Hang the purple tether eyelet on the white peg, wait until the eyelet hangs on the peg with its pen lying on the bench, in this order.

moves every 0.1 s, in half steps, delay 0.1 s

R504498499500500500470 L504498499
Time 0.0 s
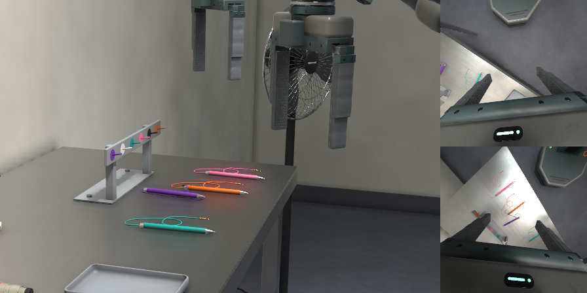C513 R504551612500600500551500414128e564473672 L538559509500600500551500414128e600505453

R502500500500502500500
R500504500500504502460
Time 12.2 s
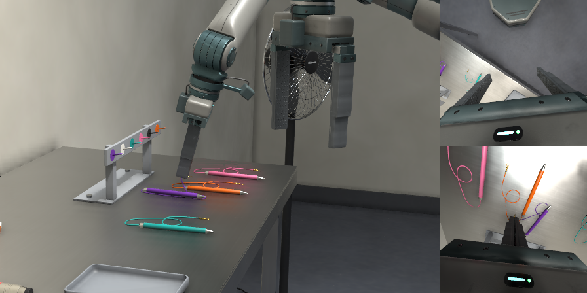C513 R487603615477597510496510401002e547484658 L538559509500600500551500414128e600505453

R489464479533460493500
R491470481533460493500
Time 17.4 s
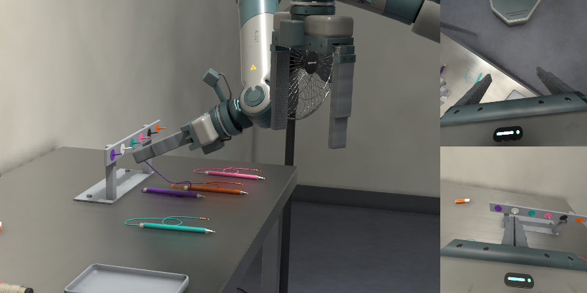C513 R466588591413544522525500597002e532492629 L538559509500600500551500414128e600505453

hold
hold
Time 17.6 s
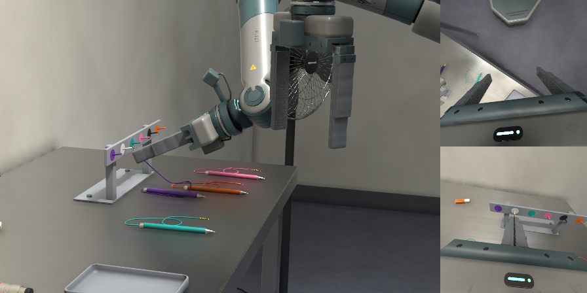C513 R466588591413544522525500597002e532492629 L538559509500600500551500414128e600505453

hold
R502498500
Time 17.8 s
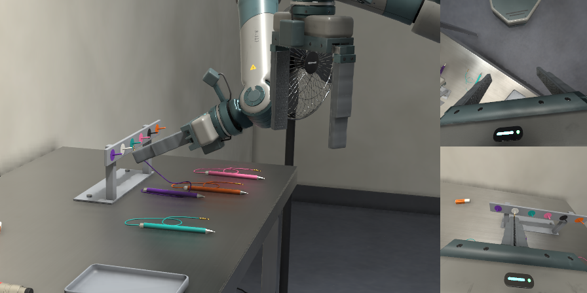C513 R466588591413544522525500597002e532492629 L538559509500600500551500414128e600505453

hold
hold
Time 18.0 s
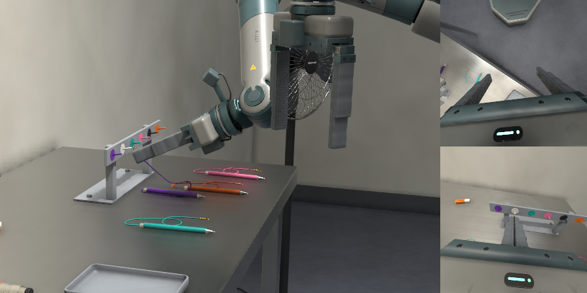C513 R466588591413544522525500597002e532492629 L538559509500600500551500414128e600505453

R502498500
hold
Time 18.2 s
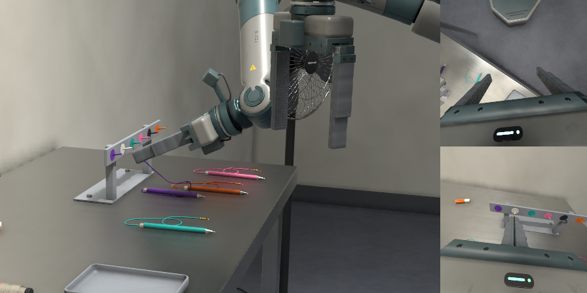C513 R466589591413544522525500597002e532492629 L538559509500600500551500414128e600505453

hold
hold
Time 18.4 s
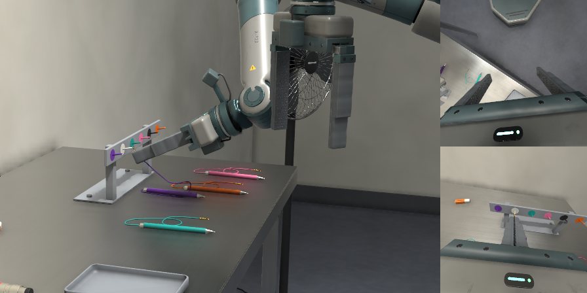C513 R466589591413544522525500597002e532492629 L538559509500600500551500414128e600505453

hold
hold
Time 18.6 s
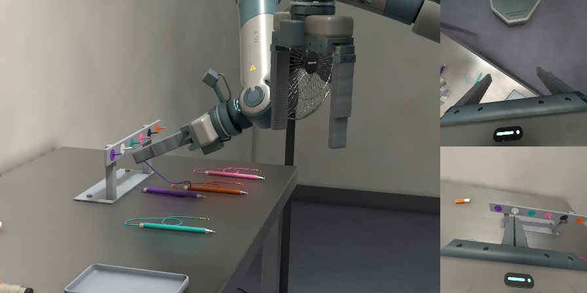C513 R466589591413544522525500597002e532492629 L538559509500600500551500414128e600505453

hold
hold
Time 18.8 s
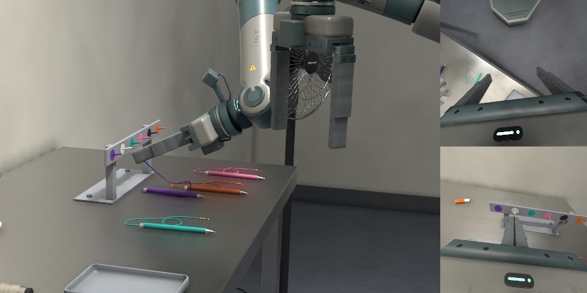C513 R466589591413544522525500597002e532492629 L538559509500600500551500414128e600505453

hold
R502498502
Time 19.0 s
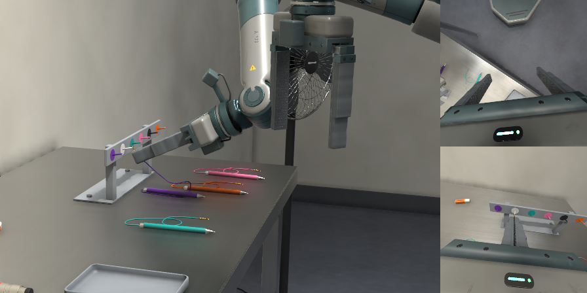C513 R466589591413544522525500597002e532492629 L538559509500600500551500414128e600505453

R500498502
R498498502
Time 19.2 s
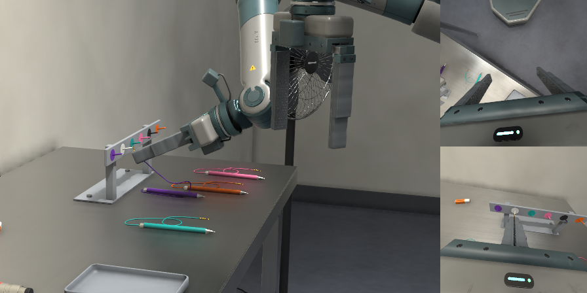C513 R466589591413544522525500597002e532492629 L538559509500600500551500414128e600505453

R496498501
R496498501
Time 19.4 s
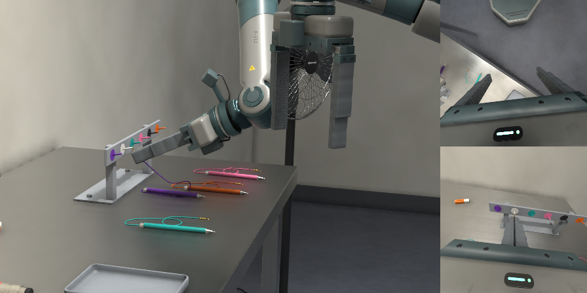C513 R466589592413544522525500597002e532492629 L538559509500600500551500414128e600505453

R496498501
R494498503
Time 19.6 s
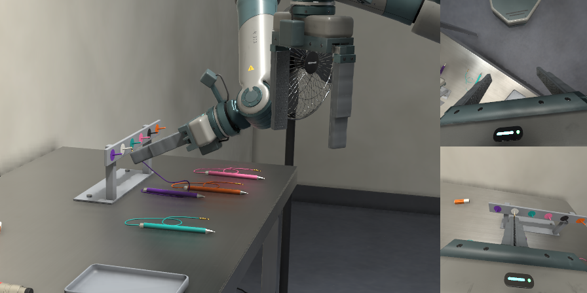C513 R465589592413544522525500597002e532492629 L538559509500600500551500414128e600505453

R492498503
R492500503
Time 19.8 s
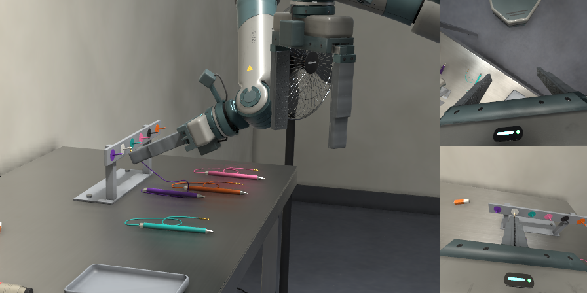C513 R464589592413544522525500597002e532492629 L538559509500600500551500414128e600505453

R492500501
R492500501
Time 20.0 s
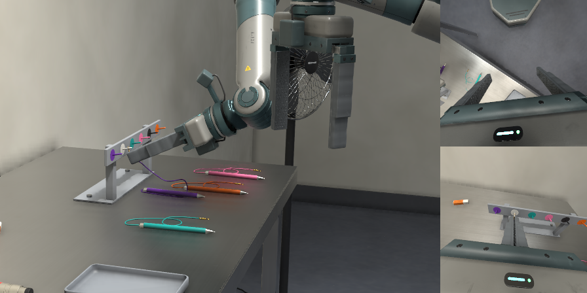C513 R463589592413544522525500597002e532493629 L538559509500600500551500414128e600505453

R494498501
R496498503
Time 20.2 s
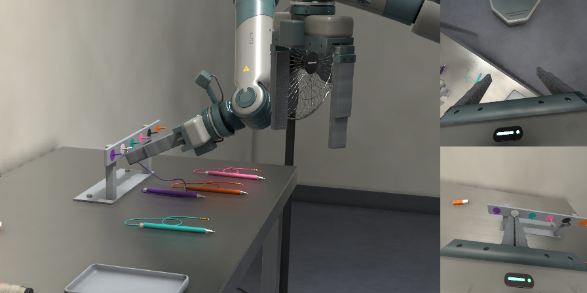C513 R462590592413544522525500597002e532493629 L538559509500600500551500414128e600505453

R498498502
hold
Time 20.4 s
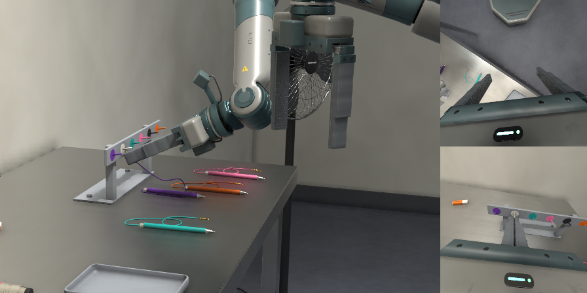C513 R462590592413544522525500597002e532493629 L538559509500600500551500414128e600505453

hold
hold
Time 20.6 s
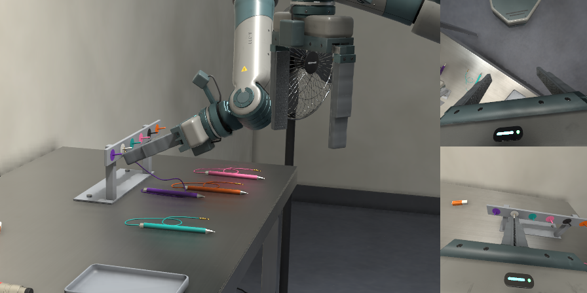C513 R462590593413544522525500597002e532493629 L538559509500600500551500414128e600505453

R504496499502500500514
hold
hold
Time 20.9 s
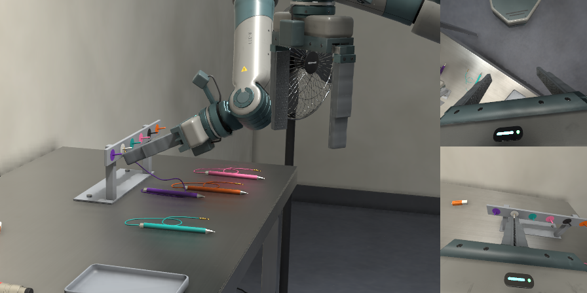C513 R462590593413544522525500597016e532493629 L538559509500600500551500414128e600505453

hold
R504498497500500500505
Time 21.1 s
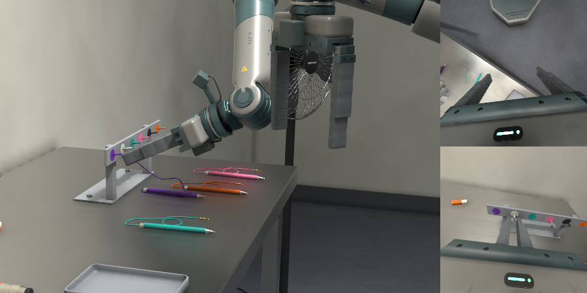C513 R462590593413544522525500597016e532493629 L538559509500600500551500414128e600505453

R506496497
R512494496500500502509
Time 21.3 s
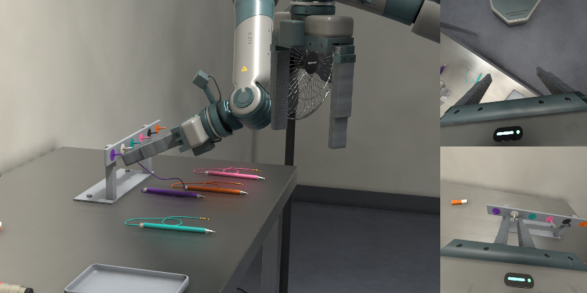C513 R462590593413544522525500597021e532493629 L538559509500600500551500414128e600505453

R523492495
R535488491500500500515
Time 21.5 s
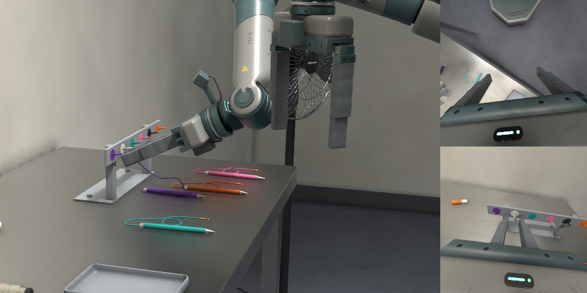C513 R463589592413543522525500597030e532493628 L538559509500600500551500414128e600505453

R549478487
R558468483500500500515
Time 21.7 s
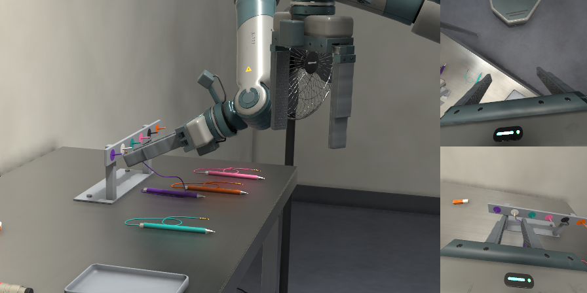C513 R466589592413543522524500597045e532491628 L538559509500600500551500414128e600505453

R566454482
R570446482
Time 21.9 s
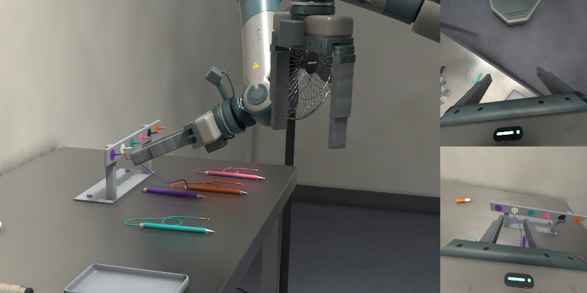C513 R470586590413543522524500597060e533489628 L538559509500600500551500414128e600505453

R568442482
R562446483e512468496
